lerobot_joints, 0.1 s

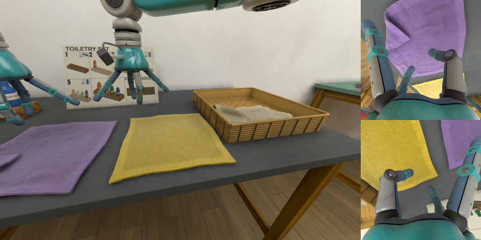R joints 90 28 -78 68 94 -85 51, 538 -73 103, -1 2 -100, 99 12 -1, 43, tips 0 -28 123, 97 0 108, 0 28 123, -96 0 109. L joints 92 43 -88 80 -81 79 62, 533 167 97, -1 1 -100, 99 14 0, 43, tips 0 28 124, 92 0 112, 0 -28 123, -95 0 109. Torso joints 397. Base. Head -25 28. Camera 160 -38 217, 80 -37 -46, -42 -91 0
{"right_j1.pos": 90.5, "right_j2.pos": 28.3, "right_j3.pos": -77.9, "right_j4.pos": 68.4, "right_j5.pos": 94.3, "right_j6.pos": -85.0, "right_j7.pos": 50.8, "right_grip.pos": 34, "right_thumb_x.pos": 0.0, "right_thumb_y.pos": -28.4, "right_thumb_z.pos": 122.9, "right_index_x.pos": 96.5, "right_index_y.pos": 0.0, "right_index_z.pos": 108.3, "right_middle_x.pos": 0.0, "right_middle_y.pos": 28.5, "right_middle_z.pos": 123.0, "right_ring_x.pos": -96.2, "right_ring_y.pos": 0.0, "right_ring_z.pos": 108.6, "left_j1.pos": 92.1, "left_j2.pos": 43.2, "left_j3.pos": -87.5, "left_j4.pos": 80.2, "left_j5.pos": -80.5, "left_j6.pos": 78.7, "left_j7.pos": 62.1, "left_grip.pos": 34, "left_thumb_x.pos": 0.0, "left_thumb_y.pos": 28.3, "left_thumb_z.pos": 123.5, "left_index_x.pos": 92.3, "left_index_y.pos": 0.0, "left_index_z.pos": 112.0, "left_middle_x.pos": 0.0, "left_middle_y.pos": -28.4, "left_middle_z.pos": 123.2, "left_ring_x.pos": -95.3, "left_ring_y.pos": 0.0, "left_ring_z.pos": 109.4, "t1.pos": 396.9, "forward.pos": 0.0, "left.pos": 0.0, "turn_left.pos": 0.0, "pan.pos": -24.7, "tilt.pos": 27.6}

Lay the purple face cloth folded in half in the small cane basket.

{"right_j1.pos": 90.6, "right_j2.pos": 27.4, "right_j3.pos": -78.0, "right_j4.pos": 68.7, "right_j5.pos": 94.1, "right_j6.pos": -84.8, "right_j7.pos": 53.0, "right_grip.pos": 34, "right_thumb_x.pos": 0.0, "right_thumb_y.pos": -28.6, "right_thumb_z.pos": 122.9, "right_index_x.pos": 96.2, "right_index_y.pos": 0.0, "right_index_z.pos": 108.6, "right_middle_x.pos": 0.0, "right_middle_y.pos": 28.6, "right_middle_z.pos": 123.0, "right_ring_x.pos": -96.3, "right_ring_y.pos": 0.0, "right_ring_z.pos": 108.9, "left_j1.pos": 91.7, "left_j2.pos": 44.2, "left_j3.pos": -87.5, "left_j4.pos": 80.6, "left_j5.pos": -80.8, "left_j6.pos": 78.5, "left_j7.pos": 60.5, "left_grip.pos": 34, "left_thumb_x.pos": 0.0, "left_thumb_y.pos": 28.2, "left_thumb_z.pos": 123.5, "left_index_x.pos": 96.1, "left_index_y.pos": 0.0, "left_index_z.pos": 108.2, "left_middle_x.pos": 0.0, "left_middle_y.pos": -28.8, "left_middle_z.pos": 123.4, "left_ring_x.pos": -98.2, "left_ring_y.pos": 0.0, "left_ring_z.pos": 106.4, "t1.pos": 396.9, "forward.pos": -2.6, "left.pos": -0.3, "turn_left.pos": 0.3, "pan.pos": -24.7, "tilt.pos": 27.6}
